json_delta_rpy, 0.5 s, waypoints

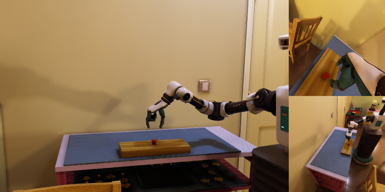R 501 -472 149, 5 0 -100, 99 -16 5, 32, tips 15 14 124, 15 79 125, 6 44 74, -10 40 66, -22 39 59. Base. Camera 1035 830 532, -34 -93 -16, -94 34 0

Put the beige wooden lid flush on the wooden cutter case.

{"done": true}
